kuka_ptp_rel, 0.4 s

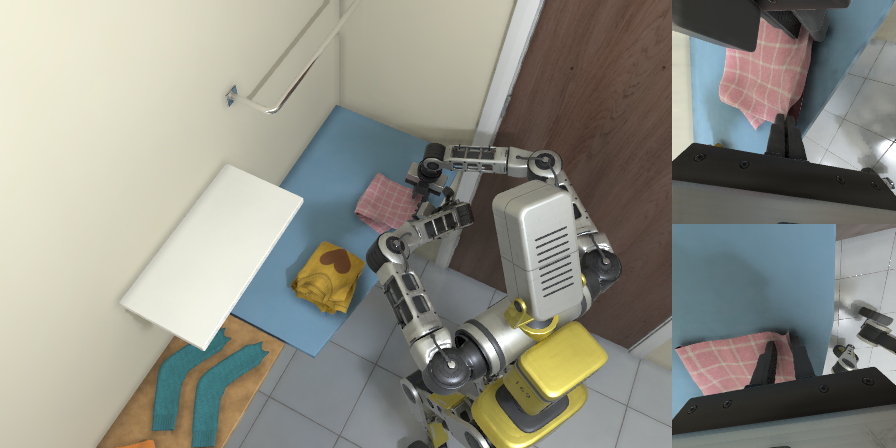R joints 93 22 -106 67 99 -72 -80, 563 -123 14, 6 6 -100, -84 -54 -8, 21. L joints 95 -6 -112 84 63 -87 37, 490 -37 27, 55 28 -79, -66 -43 -62, 2. Torso joints 324. Base. Camera -145 624 1554, 43 -27 -86, -53 -85 0

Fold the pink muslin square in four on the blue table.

R: PTP_REL {A1 -0.55, A2 -2.35, A3 0.31, A4 -4.10, A5 0.97, A6 -1.78, A7 -1.76}
R: GRIP(30.6)
L: GRIP(0.0)
